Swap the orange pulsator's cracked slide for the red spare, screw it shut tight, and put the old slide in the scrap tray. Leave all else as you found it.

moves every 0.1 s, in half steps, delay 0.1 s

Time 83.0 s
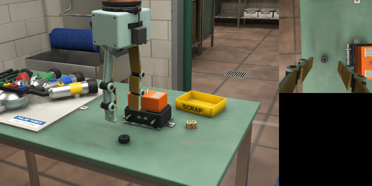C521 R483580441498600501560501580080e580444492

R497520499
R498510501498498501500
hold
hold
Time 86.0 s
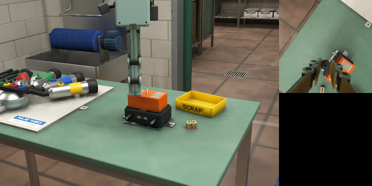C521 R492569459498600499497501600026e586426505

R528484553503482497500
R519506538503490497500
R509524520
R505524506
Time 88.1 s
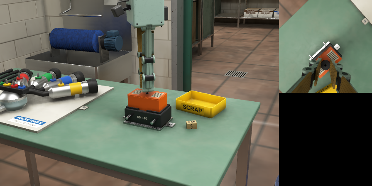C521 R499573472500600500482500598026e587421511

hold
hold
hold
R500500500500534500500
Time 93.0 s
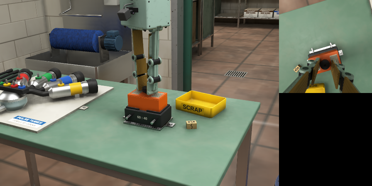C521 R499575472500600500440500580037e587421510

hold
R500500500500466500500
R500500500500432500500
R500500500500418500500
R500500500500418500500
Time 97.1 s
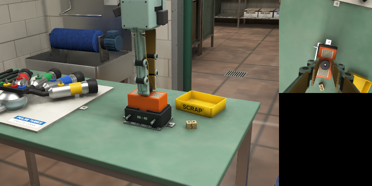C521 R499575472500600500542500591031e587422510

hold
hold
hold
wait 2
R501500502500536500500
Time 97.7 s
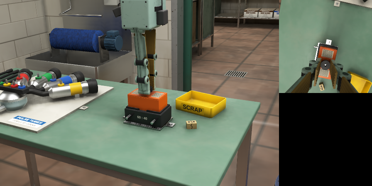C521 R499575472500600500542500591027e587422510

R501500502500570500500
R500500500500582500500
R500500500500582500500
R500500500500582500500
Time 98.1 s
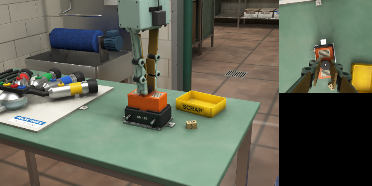C521 R499575472500600500575500567027e587422510

R500500500500582500500
R500500500500580500500
R500500500500582500500
R500500500500582500500
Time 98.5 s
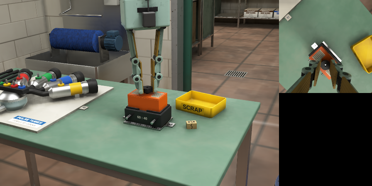C521 R499575472500600500599500511027e587422510

R500500500500582500500
R498500501500580500500
R498500501500580500500
R498500501500582500500
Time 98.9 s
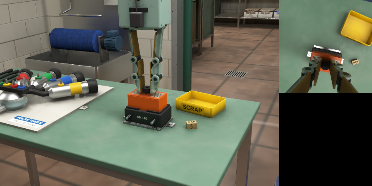C521 R499575472500600500588500452027e587422510

R497500499500582500500
R497500499500582500500
R498500501501582502500
R498500501501580502500
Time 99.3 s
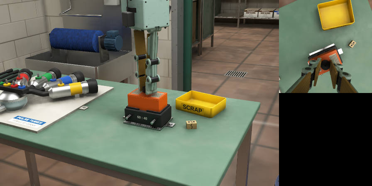C521 R499575472500600500543500410027e587422510

R498500501500580500500
R496500502500582500500
R496500502500582500500
R496500502500582500500
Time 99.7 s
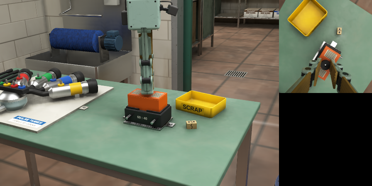C521 R499575472500600500483500401027e587422510

R496500502500580500500
R497500503501580502500
R497500503501582502500
R497500503500582500500
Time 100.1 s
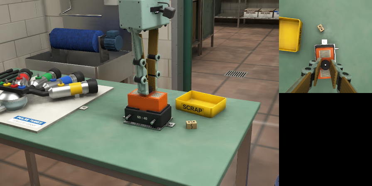C521 R499575471500600500430500429027e587422510

R499500503500582500500
R499498503500582500500
R499498503502580499500
R499498503502580499500
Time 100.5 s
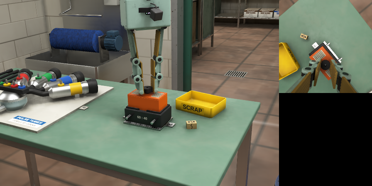C521 R499575471500600499401500483027e587422511

R500498504500582500500
R500498504500582500500
R500498504502582499500
R499498503502580499500
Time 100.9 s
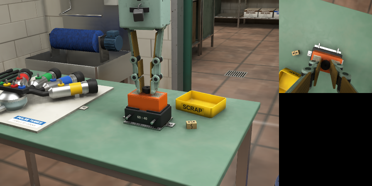C521 R499575471500600499410500543027e587421511

R500498504500570500510
R502498504500542500500
hold
R500500500
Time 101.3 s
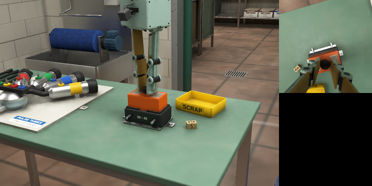C521 R499575472500600500441500580038e587421511

hold
hold
R499500498500466500500
R499500498500432500500
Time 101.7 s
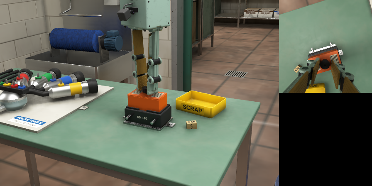C521 R499575472500600500441500581038e587421511

R500500500500418500500
R500500500500418500500
R500500500500418500500
R500500500500418500500
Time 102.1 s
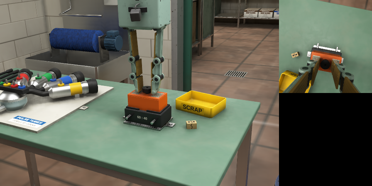C521 R499575472500600500407500537038e587422510

R500500500500420500500
R500500500500420500500
R500500500500418500500
R500500500500418500500
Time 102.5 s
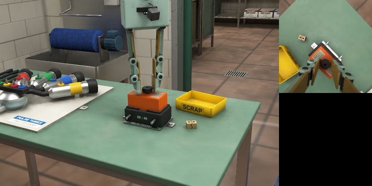C521 R499575472500600500403500477038e587422510

R500500500500420500500
R500502500500420500500
R500500500500420500500
R500500500500420500500
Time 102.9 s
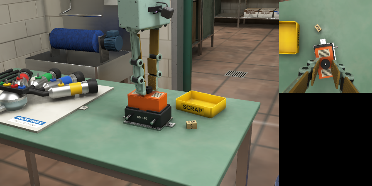C521 R499575472500600500434500425038e587422510

R500500500500418500500
R500500500500418500500
R500500500500420500500
R500500500500420500500
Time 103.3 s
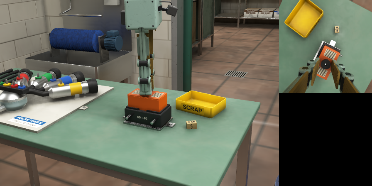C521 R499575472500600500490500401038e587422510

R500500500500418500500
R500500500500418500500
R500500500501420502500
R499500498501420502500
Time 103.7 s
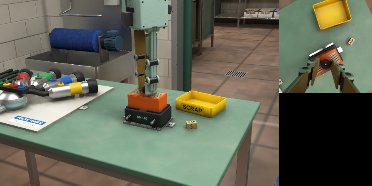C521 R499575472500600500549500413038e587422510

R499500498500420500500
R500500500500420500500
R501500502500418500500
R500500500500418500500
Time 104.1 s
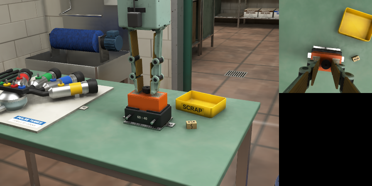C521 R499575472500600500593500464038e587422510

R500500500500420500500
R500500500500420500500
R500500500500418500500
R500500500500420500500
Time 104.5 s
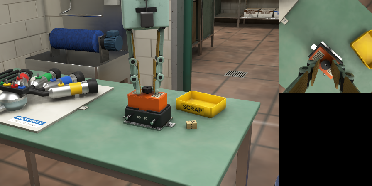C521 R499575472500600500599500517038e587422510

R500500500500420500500
R500498500500418500500
R499500498500418500500
R500502500500430500500
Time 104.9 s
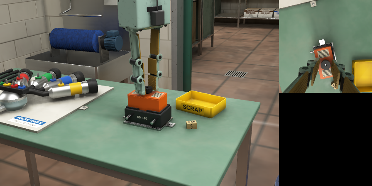C521 R498575472500600500571500571038e587422510

R500500500500460500500
hold
hold
R500500500500502500463
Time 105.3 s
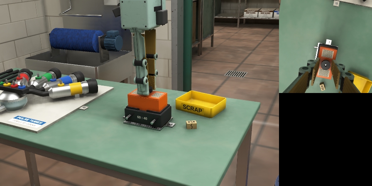C521 R498575472500600500543500590038e587422510

hold
hold
hold
hold
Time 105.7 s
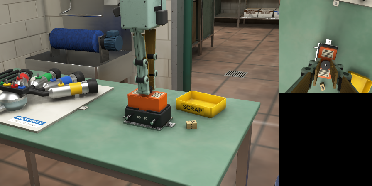C521 R499575472500600500544500590027e587422510

hold
hold
hold
R499500498500534500500
R499500498500568500500
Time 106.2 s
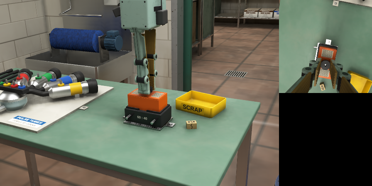C521 R499575472500600500547500589026e587422510

R499500498500582500500
R499500498500582500500
R499500498500582500500
R499500498500582500500
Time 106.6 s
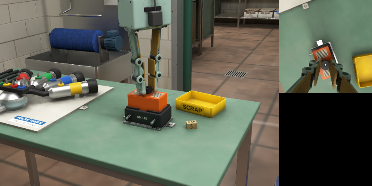C521 R499575472500600500588500547026e587422510

R499500498500582500500
R498502496500582500500
R498502496500582500500
R497502497500584500500
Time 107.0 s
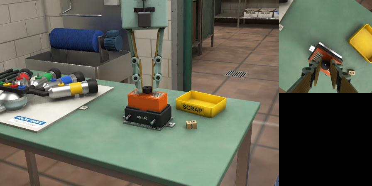C521 R499575472500600500598500480026e587422510

R497502497500584500500
R497502497498582501500
R497502497498582501500
R497502499498582501500
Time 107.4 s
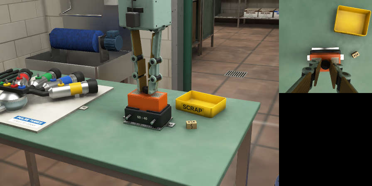C521 R499575472500600500574500432026e587422510

R497502499500582500500
R497502499500582500500
R497502499498582501500
R497502499498582501500
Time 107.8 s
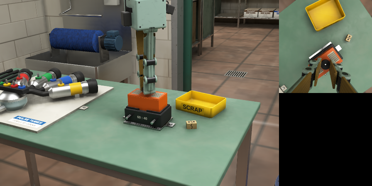C521 R499575472500600500522500402026e587422510

R497502499500584500500
R497502499500584500500
R497502499500582500500
R497502499501582502500
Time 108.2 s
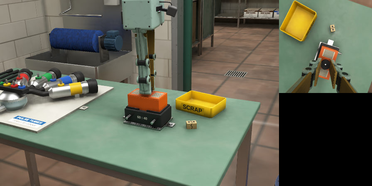C521 R499575472501600500461500408026e587422510

R497502499501582502500
R497502499500582500500
R497502499500582500500
R497502499500582500500
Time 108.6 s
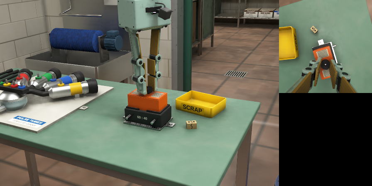C521 R499575472500600500415500447026e587422510

R497502499500582500500
R497502499501584502500
R497502499501584502500
R497502499500582500500
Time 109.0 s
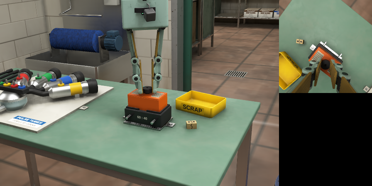C521 R499575472500600500400500506026e587422510

R497502499498582501500
R497502499498582501500
R497502499500582500500
R497502499500572500511
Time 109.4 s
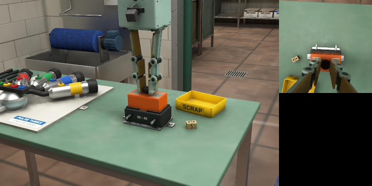C521 R499575472500600500422500562026e587422510

R497502499498542501500
hold
R498502501500502500500
hold
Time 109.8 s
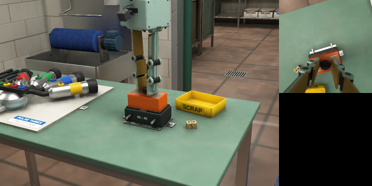C521 R498575471500600500440500580037e587422510

hold
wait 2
R502500499500466500500
R502500499500432500500
R500500500500420500500
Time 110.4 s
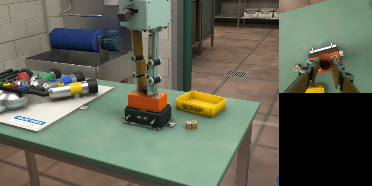C521 R499575472500600500433500574037e587422510

R500500500500418500500
R500500500500418500500
R500498500500418500500
R500500500500420500500
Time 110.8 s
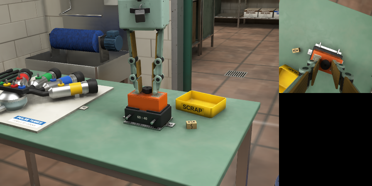C521 R499575471500600500402500522037e587422510

R500500500500420500500
R500500500500420500500
R500500500500418500500
R500500500500418500500
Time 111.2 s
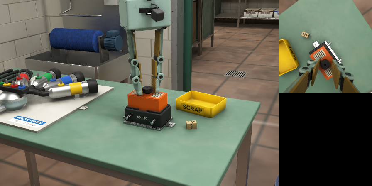C521 R499575472500600500407500462037e587422510

R500500500500420500500
R500500500500420500500
R500500500500420500500
R500500500500420500500
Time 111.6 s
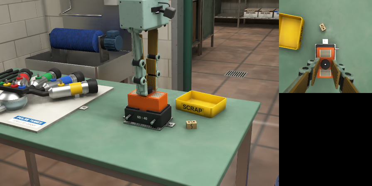C521 R499575471500600500446500416037e587422510

R500500500500420500500
R500500500500418500500
R500500500500418500500
R500498500500420500500
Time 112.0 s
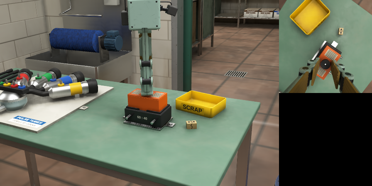C521 R499575471500600500505500400037e587422510

R500500500500420500500
R500500500500420500500
R500500500500420500500
R500500500500420500500
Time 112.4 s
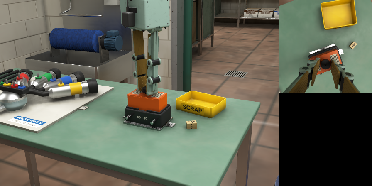C521 R499575471500600500561500421037e587422510

R500500500500418500500
R502500499500418500500
R502500499500420500500
R500500500500420500500
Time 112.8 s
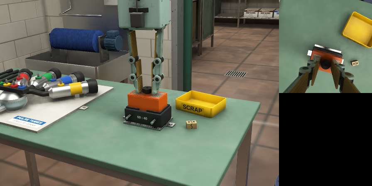C521 R499575471500600500596500471037e587422510

R500500500500420500500
R500500500500418500500
R500500500500418500500
R500500500500420500500
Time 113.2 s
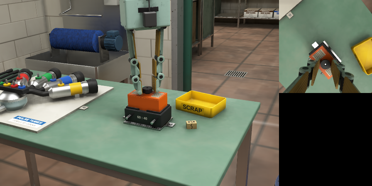C521 R499575471500600500595500531037e587422510

R500500500500420500500
R500500500500420500500
R500500500500430500500
R500500500500460500500
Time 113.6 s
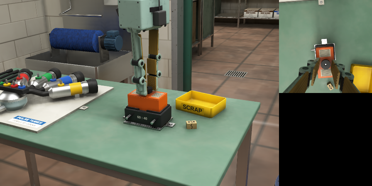C521 R499575471500600500560500580037e587422510

hold
R500500500
R500500500500500500463
hold
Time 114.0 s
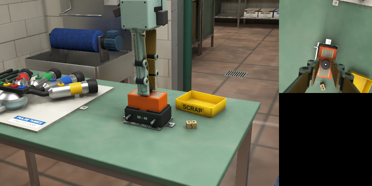C521 R499575471500600500545500589037e587422510

R500500500
hold
hold
hold
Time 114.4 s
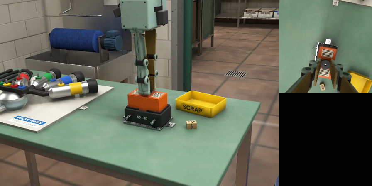C521 R499575472500600500544499590027e587422510

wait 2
R499500498498536501500
R499500498498570501500
R499500498500580500500
R499500498501580502500
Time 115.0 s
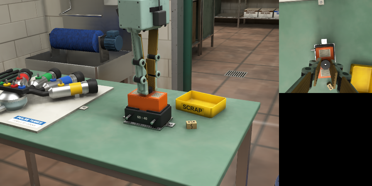C521 R499575472501600500571499570027e587422510

R500500500501582502500
R500500500498582501500
R500500500498580501500
R500500500498580501500
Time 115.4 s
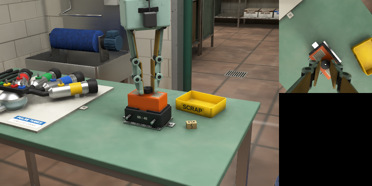C521 R499575472500600500599500516027e587422510

R499500498500580500500
R499500498500582500500
R499500498500582500500
R500500500500580500500
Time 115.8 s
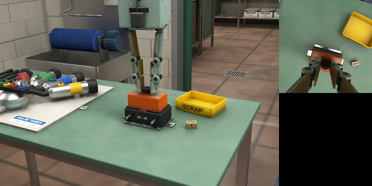C521 R499575472500600500587500450027e587422510

R500500500500580500500
R499500498500582500500
R501500497500582500500
R501500497500580500500
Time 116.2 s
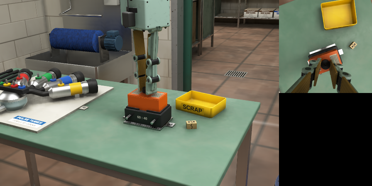C521 R499575472500600500549500413027e587422510

R499500498500580500500
R500500500500580500500
R499500498500580500500
R501500497500582500500
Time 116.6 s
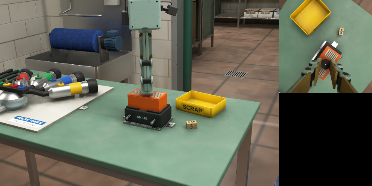C521 R499575472500600500490500400027e587422510

R501500497500582500500
R499500498500580500500
R499500498500580500500
R499500498499580498500
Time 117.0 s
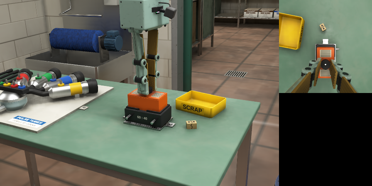C521 R499575472500600500435500424027e587422510

R501500497499582498500
R499500498500582500500
R499500498500580500500
R499500498500580500500
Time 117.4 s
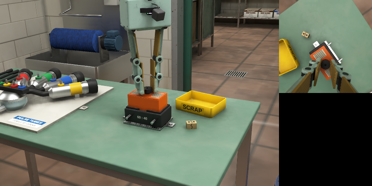C521 R499575472500600500403500476027e587422510

R499500498500582500500
R499500498498582501500
R499500498498580501500
R499500498498580501500
